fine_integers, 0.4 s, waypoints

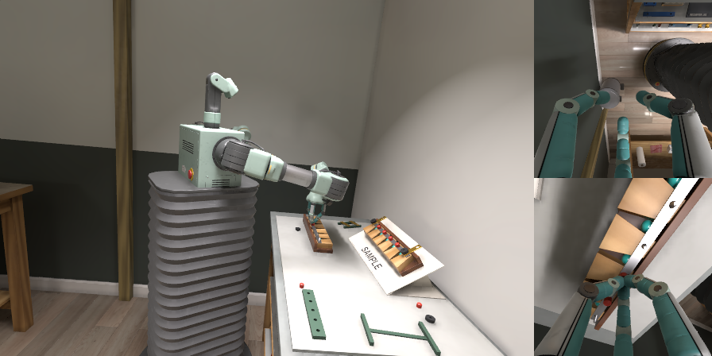R 520 -102 78, -1 0 -100, -86 50 1, 0, tips 0 -6 147, 8 5 147, -5 5 148. L 356 385 197, 0 0 -100, 0 -100 0, 44, tips 0 30 147, 25 -15 146, -26 -15 147. Base. Camera -385 -1098 547, 52 83 -21, 86 -51 9
52022,-10174,7825,15624,-27190,-88,0,0,-590,14680,762,463,14706,-548,474,14768,35606,38534,19660,31411,-8,-69,4364,0,3001,14672,2545,-1508,14606,-2591,-1487,14653,0,0,0

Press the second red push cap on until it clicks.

51096,-11603,9398,15635,-27204,29,0,0,-401,14487,164,112,14343,-62,45,14371,35375,38556,19763,31205,3485,18,3597,0,2501,14672,2245,-1308,14706,-2191,-1287,14653,-3,-5,-5
